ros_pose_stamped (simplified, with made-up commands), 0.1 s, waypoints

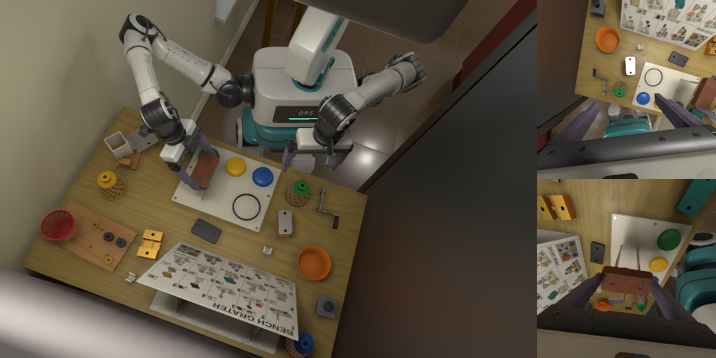R 310 -332 197, 18 40 -90, -91 41 0, 112. L 371 -38 330, 0 0 -100, 0 -100 0, 128. Base. Camera 769 -301 1171, -39 16 -91, 9 99 13
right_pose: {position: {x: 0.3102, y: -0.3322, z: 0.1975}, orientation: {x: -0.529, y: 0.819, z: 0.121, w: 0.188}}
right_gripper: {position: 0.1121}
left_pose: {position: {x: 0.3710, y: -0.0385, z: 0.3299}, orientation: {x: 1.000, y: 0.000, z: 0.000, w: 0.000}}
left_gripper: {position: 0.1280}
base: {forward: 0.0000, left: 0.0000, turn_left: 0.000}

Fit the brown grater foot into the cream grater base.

right_pose: {position: {x: 0.3102, y: -0.3322, z: 0.1790}, orientation: {x: -0.529, y: 0.819, z: 0.120, w: 0.187}}
right_gripper: {position: 0.0998}
left_pose: {position: {x: 0.3709, y: -0.0383, z: 0.3300}, orientation: {x: 1.000, y: 0.000, z: 0.000, w: 0.000}}
